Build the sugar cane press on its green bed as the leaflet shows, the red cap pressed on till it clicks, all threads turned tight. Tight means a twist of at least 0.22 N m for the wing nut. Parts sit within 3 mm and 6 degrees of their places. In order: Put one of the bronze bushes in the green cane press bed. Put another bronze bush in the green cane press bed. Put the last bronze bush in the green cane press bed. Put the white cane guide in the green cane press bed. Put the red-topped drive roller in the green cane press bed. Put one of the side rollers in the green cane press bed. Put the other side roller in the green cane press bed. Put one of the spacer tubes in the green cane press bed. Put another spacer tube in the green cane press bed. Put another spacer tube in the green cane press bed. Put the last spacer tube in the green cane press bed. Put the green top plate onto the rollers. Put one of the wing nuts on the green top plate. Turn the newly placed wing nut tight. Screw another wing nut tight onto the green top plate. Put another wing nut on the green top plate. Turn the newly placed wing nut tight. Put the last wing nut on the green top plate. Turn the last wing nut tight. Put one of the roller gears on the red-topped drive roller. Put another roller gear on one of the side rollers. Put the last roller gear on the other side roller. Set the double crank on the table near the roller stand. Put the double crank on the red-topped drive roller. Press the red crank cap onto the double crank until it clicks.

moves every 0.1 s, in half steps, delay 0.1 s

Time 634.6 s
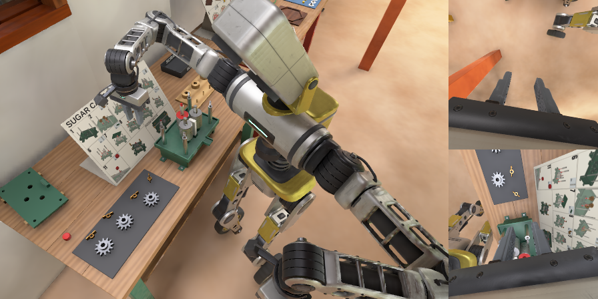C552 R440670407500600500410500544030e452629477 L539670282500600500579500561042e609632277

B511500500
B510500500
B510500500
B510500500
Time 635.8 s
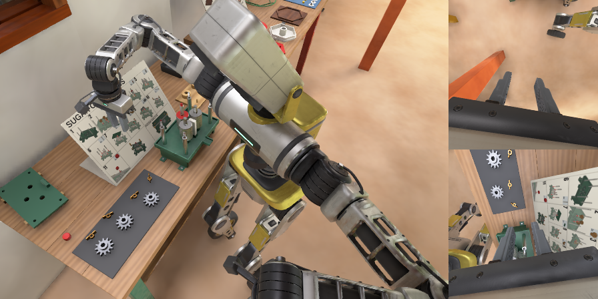C552 R430670399500600500410500544030e442629469 L529670274500600500579500561042e599632269

B504500500
B503500500
B502500500
hold
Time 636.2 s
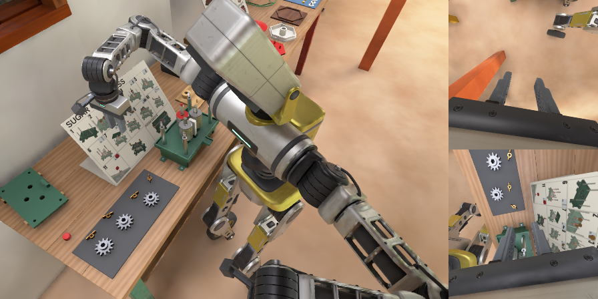C552 R428670398500600500410500544030e440629468 L528670273500600500579500561042e598632268

hold
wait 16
B500500499
B500500496
B500500491
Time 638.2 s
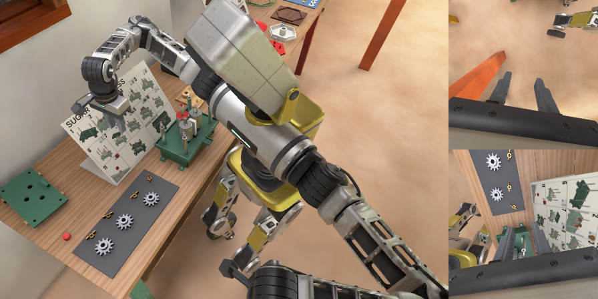C552 R428670398500600500410500544030e440629468 L527670273500600500579500561042e597632268

B499500487
B499500483
B499500479
B499500475
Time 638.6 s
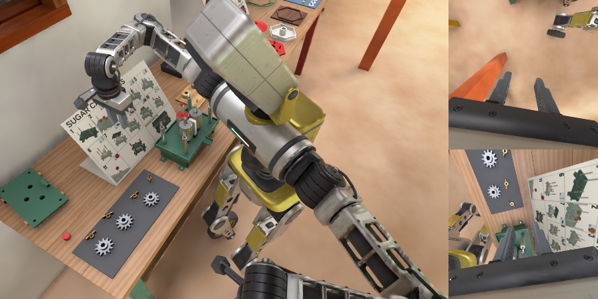C552 R429670404500600500412500548030e444629472 L522670274500600500582500558042e593632266

B499500472
B498500468
R499500502 B498500464
L499500502 B498500460
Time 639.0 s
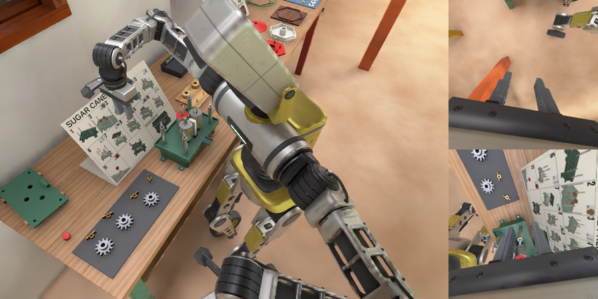C552 R432670414500600500417500556030e452629481 L513670277500600500587500550042e583632263

L497500501 B498500457
R500500500 B498500453
B498500450
B498500447
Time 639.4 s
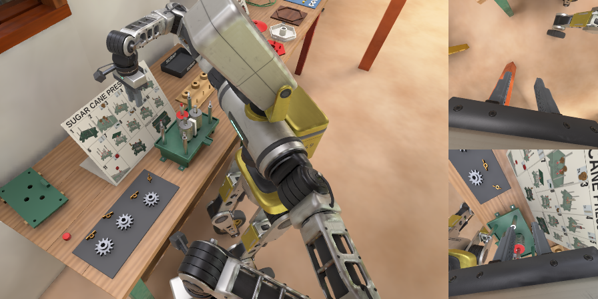C552 R437670430500600500425500567030e466629492 L498670283500600500593500537042e567632259

B497500444
B497500440
R502500501 B497501437
B497501435
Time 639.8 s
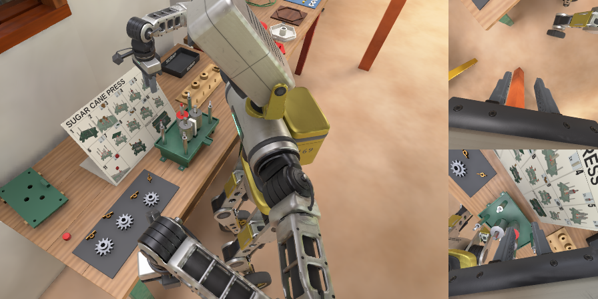C552 R448670449500600500438500579030e486629505 L481670293500600500598500520042e545632257

B497500433
B497500430
B497500427
B497500425
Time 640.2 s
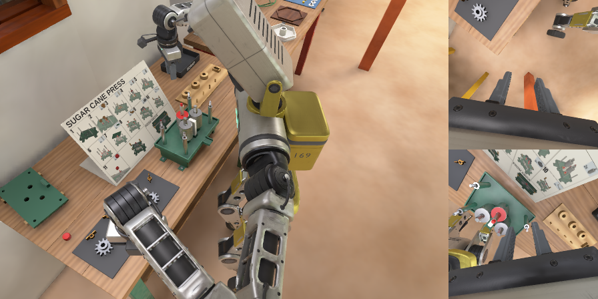C552 R464670468500600500457500590030e513630514 L464670309500600500600500499042e519632260

L500500500 B496500424
B496500422
B496501420
B497501418
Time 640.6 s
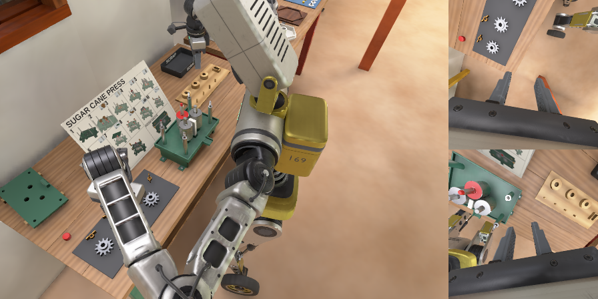C552 R487670485500600500479500598030e546630519 L449670330500600500597500475042e492632270

R500500500 B497500417
B496500417
B496500416
B496500415
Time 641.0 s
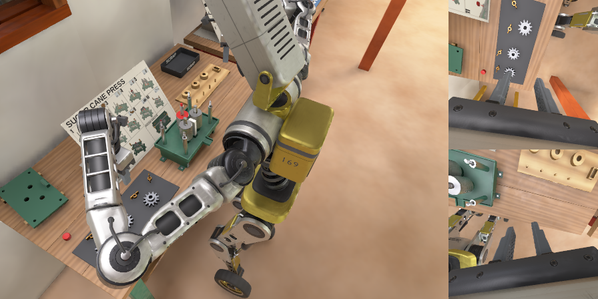C552 R515670497500600500505500600030e580630514 L439670357500600500587500451042e465632288

B496500414
L499500502 B496501414
B496501414
B496500414
